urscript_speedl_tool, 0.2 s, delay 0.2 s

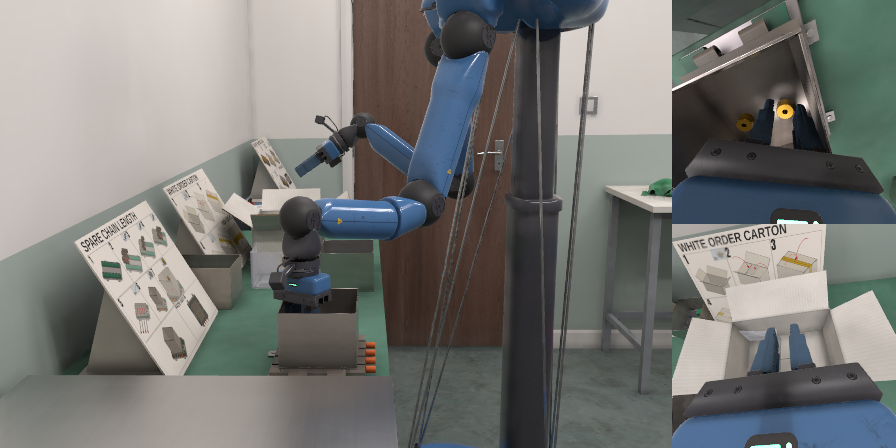R -106 245 2041, -82 57 -6, -7 0 100, 19. L -66 451 1212, 0 100 0, -82 0 57, 29. Base. Camera 512, 0 19 98, 100 1 0

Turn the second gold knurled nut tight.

speedl(in_tool([0.000, 0.000, 0.000, 0.00, 0.00, 0.00]), a=5) # right
rq_move(203) # right
speedl(in_tool([0.000, -0.002, 0.000, -0.01, 0.01, -1.81]), a=5) # left
rq_move(175) # left
set_base([0.000, -0.001, 0.00])
